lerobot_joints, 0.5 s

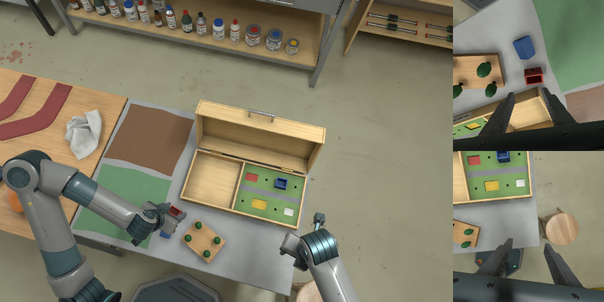R joints 150 44 -122 102 -48 96 -131, 488 -280 248, 0 0 -100, 0 -100 0, 70. L joints 141 38 -115 142 -85 68 97, 453 154 93, 43 -3 -90, 4 100 -1, 61. Torso joints 456. Base. Camera 305 -140 1265, 35 19 -92, 48 -88 0
{"right_j1.pos": 150.3, "right_j2.pos": 43.8, "right_j3.pos": -121.5, "right_j4.pos": 102.4, "right_j5.pos": -47.9, "right_j6.pos": 96.2, "right_j7.pos": -131.0, "right_grip.pos": 55, "left_j1.pos": 141.1, "left_j2.pos": 37.7, "left_j3.pos": -114.9, "left_j4.pos": 142.4, "left_j5.pos": -84.6, "left_j6.pos": 67.7, "left_j7.pos": 97.4, "left_grip.pos": 48, "t1.pos": 456.2, "forward.pos": 0.0, "left.pos": 0.0, "turn_left.pos": 0.0}

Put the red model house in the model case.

{"right_j1.pos": 150.3, "right_j2.pos": 43.7, "right_j3.pos": -121.6, "right_j4.pos": 102.5, "right_j5.pos": -48.0, "right_j6.pos": 96.1, "right_j7.pos": -131.0, "right_grip.pos": 55, "left_j1.pos": 141.6, "left_j2.pos": 39.1, "left_j3.pos": -115.2, "left_j4.pos": 144.1, "left_j5.pos": -84.0, "left_j6.pos": 68.0, "left_j7.pos": 97.2, "left_grip.pos": 48, "t1.pos": 456.8, "forward.pos": 0.0, "left.pos": 0.0, "turn_left.pos": 0.0}
